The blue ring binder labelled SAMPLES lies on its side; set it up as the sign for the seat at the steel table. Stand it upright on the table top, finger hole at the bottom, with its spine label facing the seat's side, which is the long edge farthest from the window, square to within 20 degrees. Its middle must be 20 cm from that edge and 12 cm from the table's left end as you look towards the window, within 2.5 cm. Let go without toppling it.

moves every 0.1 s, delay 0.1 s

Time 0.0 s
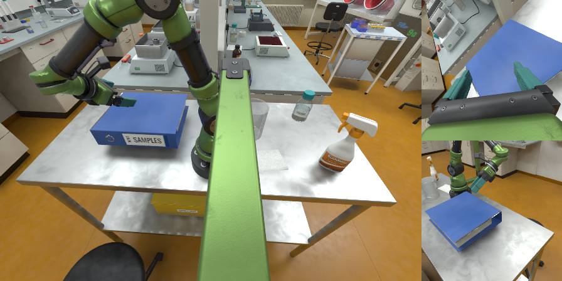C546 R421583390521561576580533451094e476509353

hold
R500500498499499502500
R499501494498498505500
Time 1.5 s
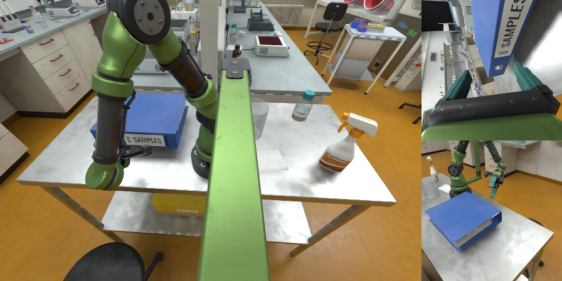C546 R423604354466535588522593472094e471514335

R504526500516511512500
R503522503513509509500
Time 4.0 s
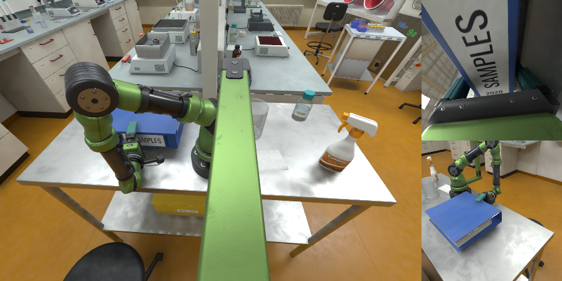C546 R426619380480504598500600496094e446539323

R500500499500500500460
R500500499500500500490
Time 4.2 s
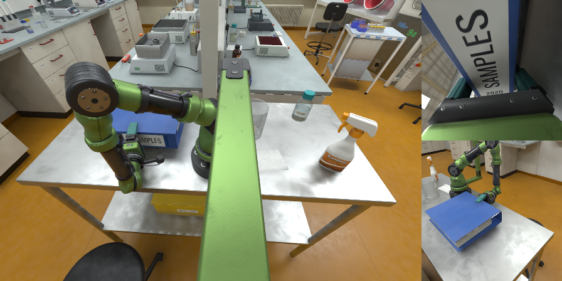C546 R426619380480504598500600496082e446539323

R500500499500500500490
R500500499500500500490
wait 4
R500497499502500500500
R500493498504500500500
R499487498508500500500
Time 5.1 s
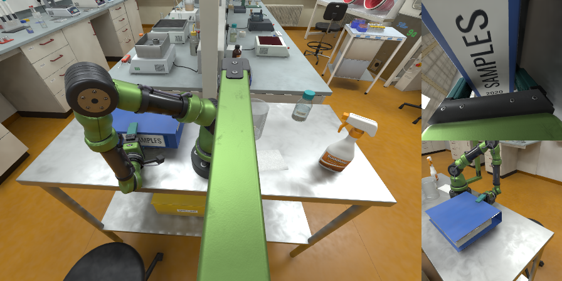C546 R426619380480504598500600496082e447539323

R499482499511501499500
R499483499511500499500
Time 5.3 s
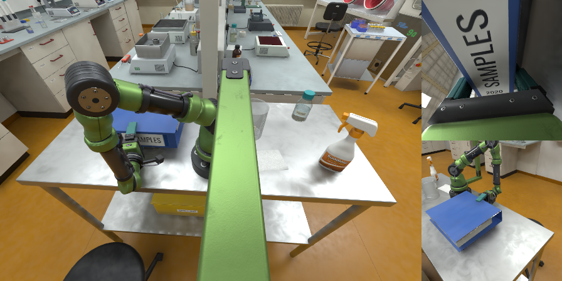C546 R426617379480502598500600498083e447539322

R499487499510500500500
hold
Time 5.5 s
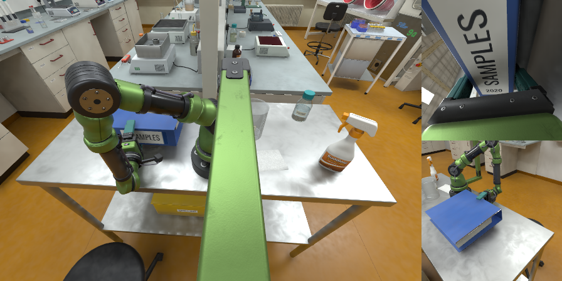C546 R426614379480498598501600502083e449538321

R500495500
R501495501506500500500
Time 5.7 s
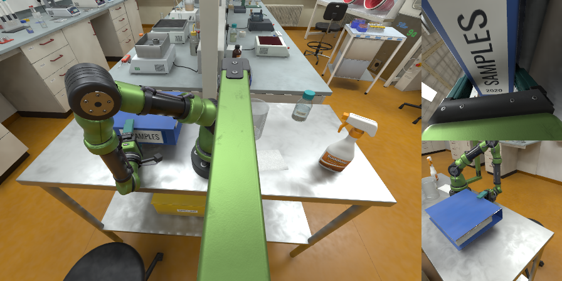C546 R425613378480495598500600505083e449539320

R501495501508500499500
R500496501
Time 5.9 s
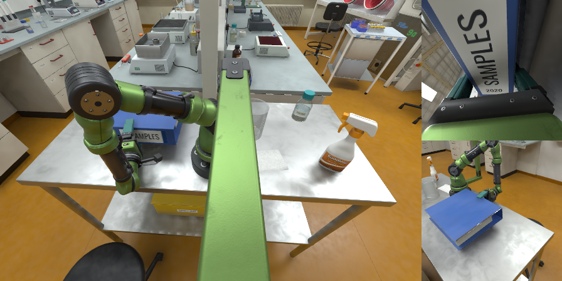C546 R425613378480495598500600505083e449539320

R500497500507500500500
hold
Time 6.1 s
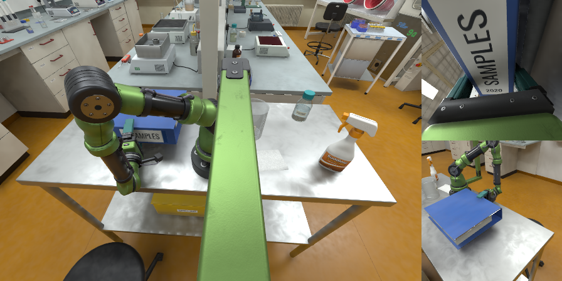C546 R425612379480493598501600508083e449540319

hold
hold
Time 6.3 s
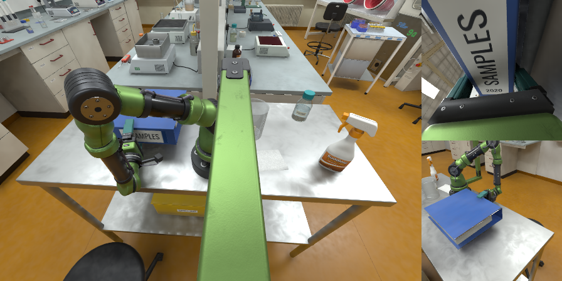C546 R425612379480492598500600508083e449540319

R500497501
R500496501
R500496502506500500500
hold
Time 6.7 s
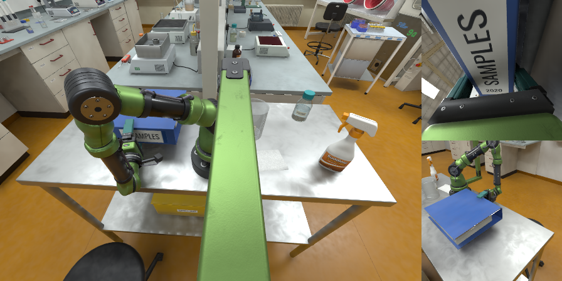C546 R425612379480492598500600508083e449540319

hold
hold
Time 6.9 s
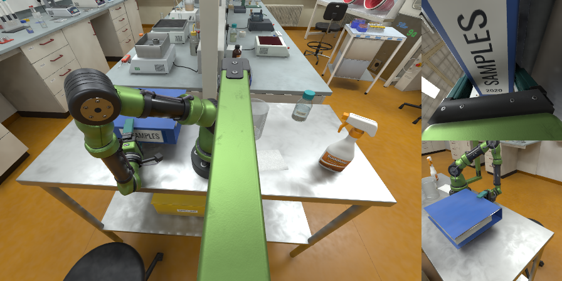C546 R425612379480491598500600509083e449541319

R496497496505500499500
R490496491505499499500
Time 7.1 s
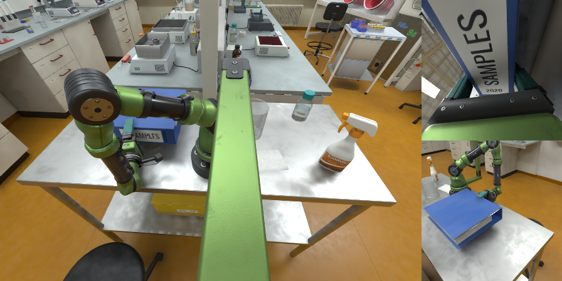C546 R425612379480491598500600509083e449541319

R482496484505497499500
R476495479505496499500
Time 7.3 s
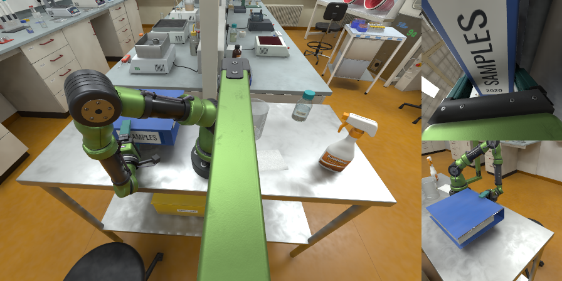C546 R423612376479491597501600509083e449541318

R470494474504496497500e504500495
R468493473503496494500e504497498
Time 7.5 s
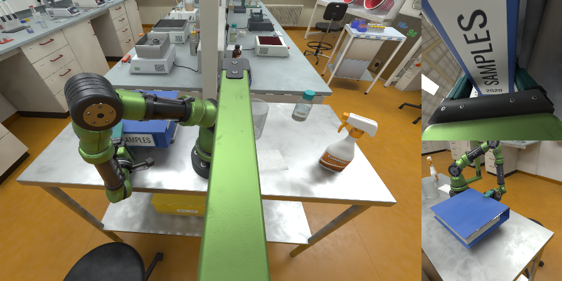C546 R417612371476491597502600509083e450541316

R467494477502496491500e505496498
R469495481501496488500e505496498
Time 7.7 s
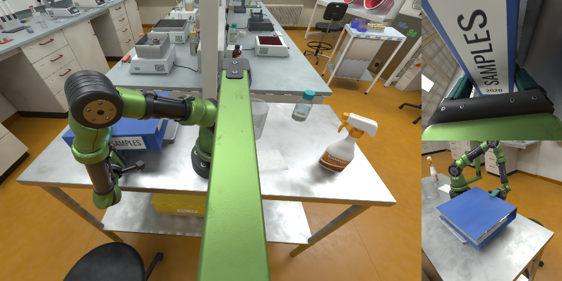C546 R410611365473495596508599507083e450540317

R474497489501498486500e503495502
R480496496502500485500e501495504
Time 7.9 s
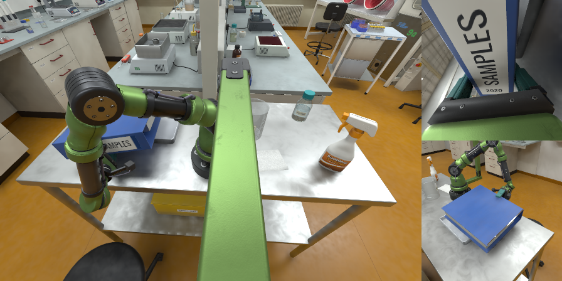C546 R404610361471501596518598504083e451539317

R483489500504501484500e503493504
R484481501506501482500e506490504
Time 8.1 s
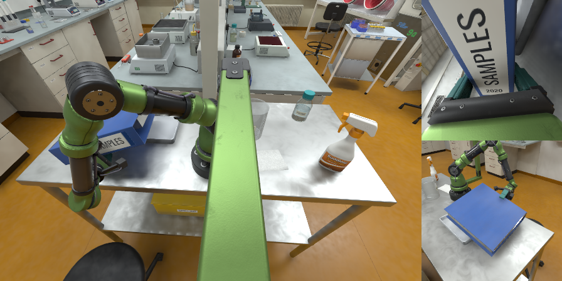C546 R400610361471506596529596503083e451538319

R481478500505500478500e506488506
R477478499506500475500e504491505
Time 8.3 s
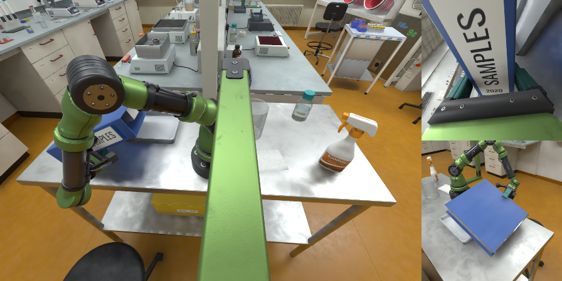C546 R397606361473508596542590504083e451536321

R472481498506500473500e501497503
R469483497506499473500e497502501
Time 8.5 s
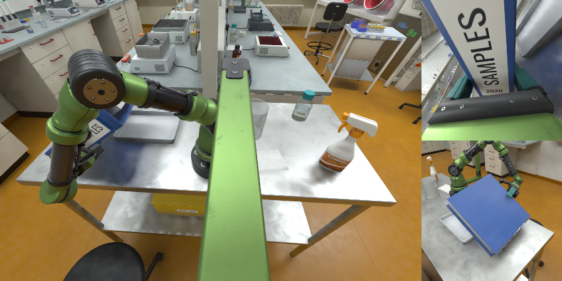C546 R391601361475511596559581506083e452534322

R466486497505499472500e493507501
R464489497505499472500e489512500
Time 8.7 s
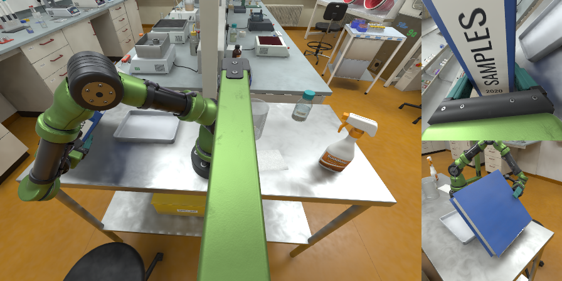C546 R385598360477513596574567509083e451535322

R463493497504499472500e486518500
R463495498503500473500e483522501
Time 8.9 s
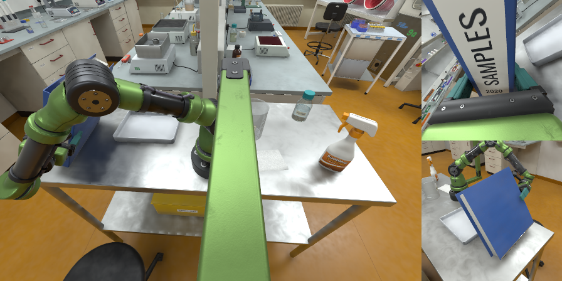C546 R377596359480515597586550510083e448538322

R464498499502500475500e481527502
R465500499502500477500e480532503
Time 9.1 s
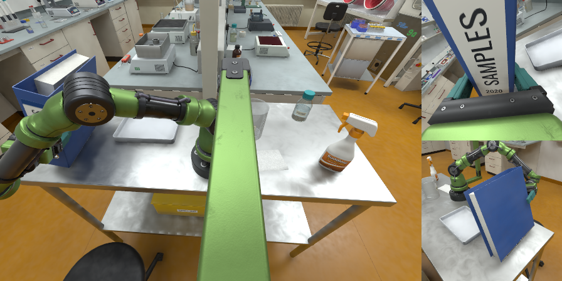C546 R369595359484517597594531511083e444544322

R470503499502500480500e482533503
R476504499501499485500e486531503
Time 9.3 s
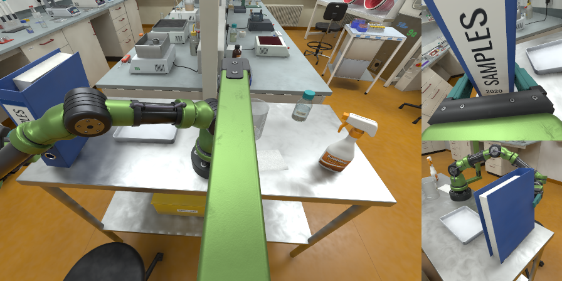C546 R362595358487518597598514510083e439552323

R483504499501499490500e490524503
R489502500501499494500e494516503
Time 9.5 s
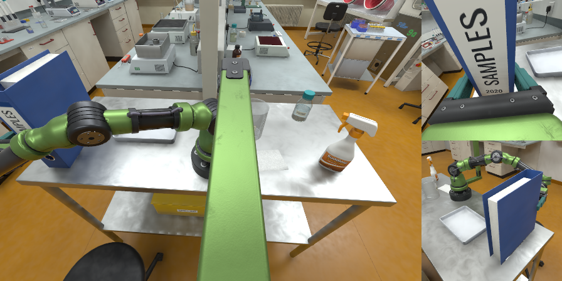C546 R358596358489519598599503510083e436559323

R494501500e497506502
Re500500501
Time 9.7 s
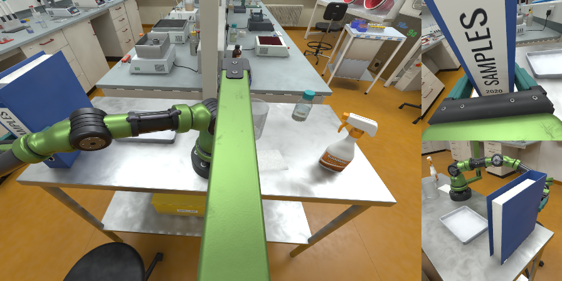C546 R357597358490519598599499510083e434564324

Re501497500
Re501497500
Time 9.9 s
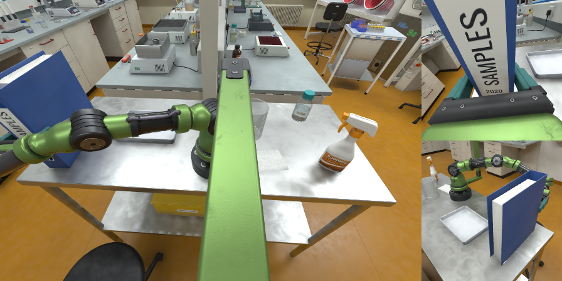C546 R356597358490518598599500510083e434565324

Re501497500
Re501496500
R498500500495500500511e501496499
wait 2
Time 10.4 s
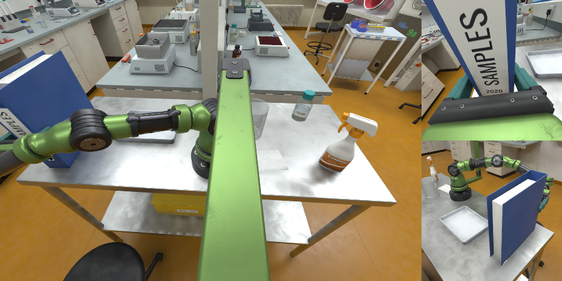C546 R356597358491521597600500510083e434565324

hold
hold
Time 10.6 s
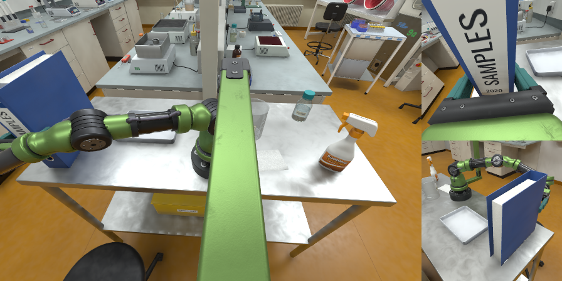C546 R356597358491522597600500509083e434565324

hold
R500501499
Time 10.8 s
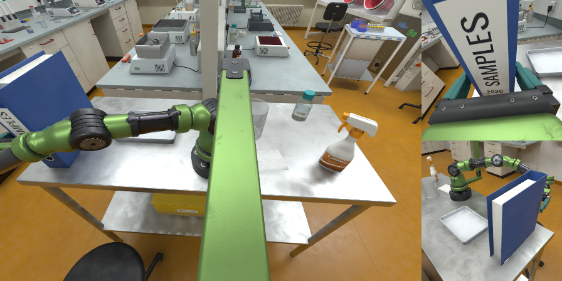C546 R356597358490522597599500510094e434564324

R500501496500499500500
R500501491
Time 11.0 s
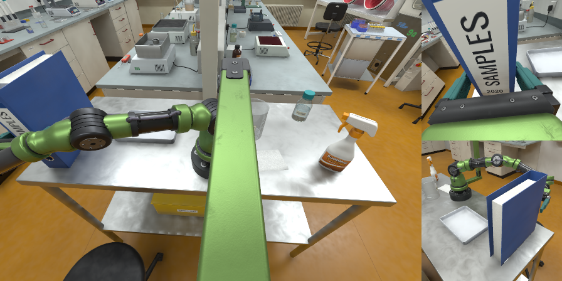C546 R356597358490523597599500510094e434564324

R500499482500497500500
R500498475499494499500
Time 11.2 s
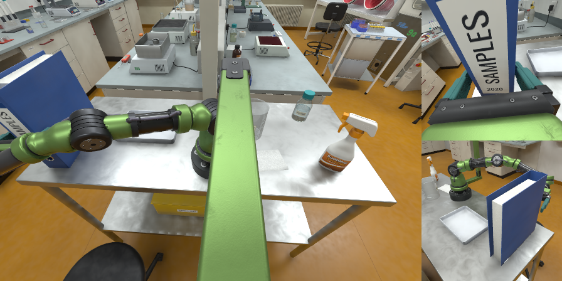C546 R356597356489523597599500511094e434565323

R501497470495492499500
R502497469490491498500
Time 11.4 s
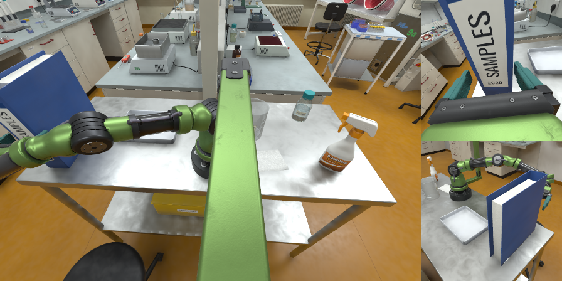C546 R356596351485523596599500515094e435564321

R503498473487491497500
R504498478485492496500
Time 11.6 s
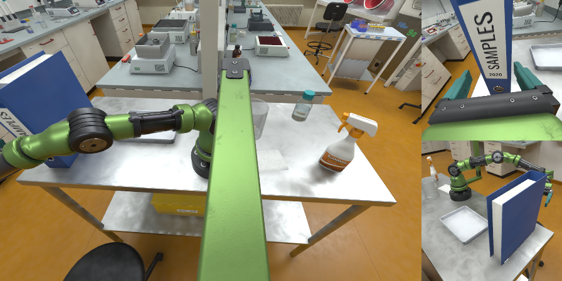C546 R356596344479530593598500522094e438559319

R506498481484493496500
R507498481485493495500
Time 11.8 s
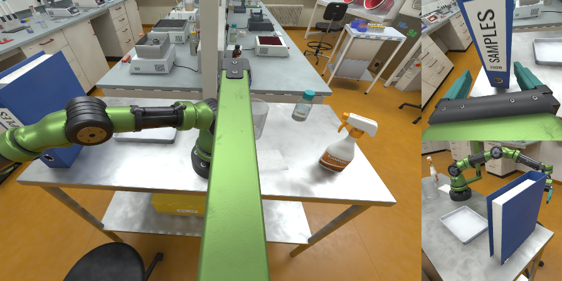C546 R357595340475540588596500528094e440553320

R509496480486492495500
R510495480488491495500
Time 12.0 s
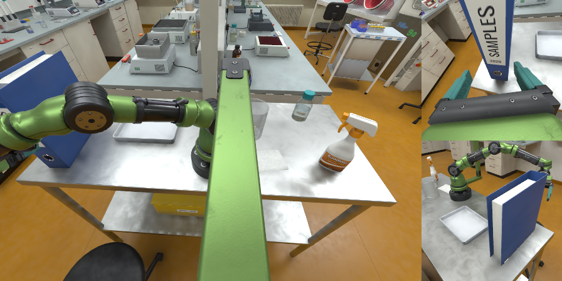C546 R359595336472550582595500533094e443546322

R509494484492492497500
R508495489496494498500
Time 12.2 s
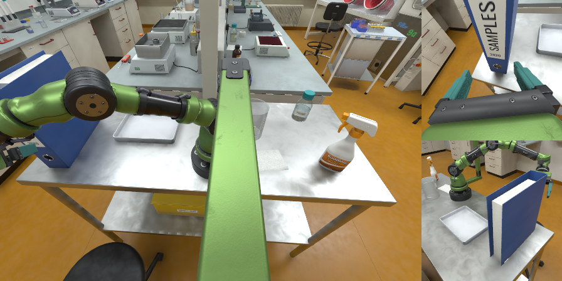C546 R361594331469559575592500539094e445540324

R505497494
hold
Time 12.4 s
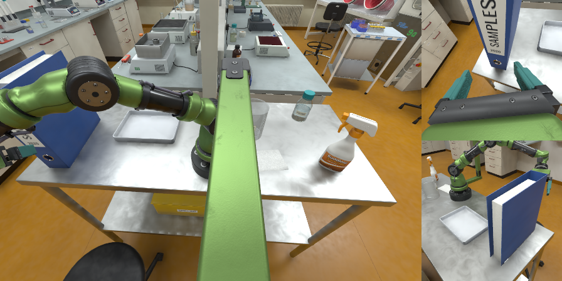C546 R363593329466561571590500543094e448537325

hold
hold
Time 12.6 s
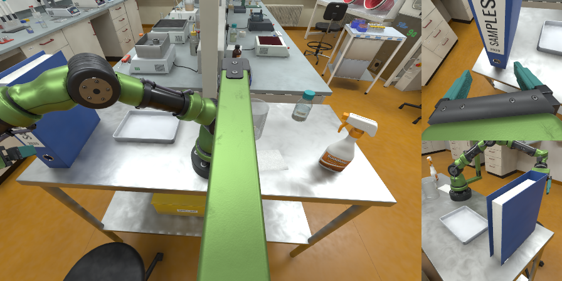C546 R363592328466562571590500544094e448536325

hold
hold
R499501500
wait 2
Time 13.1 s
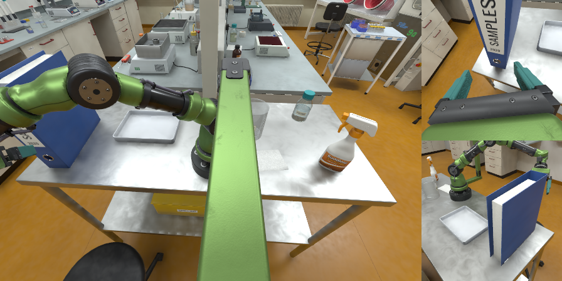C546 R363592328466562571590500544094e448537325

hold
hold
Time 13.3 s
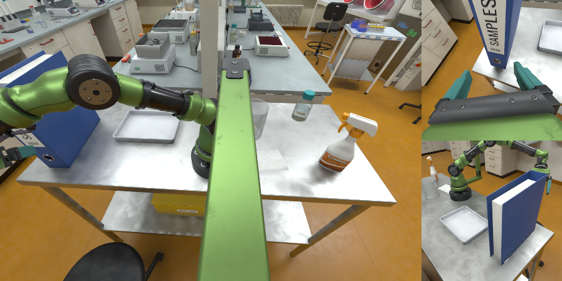C546 R363593328466562571590500544094e448537325

hold
hold
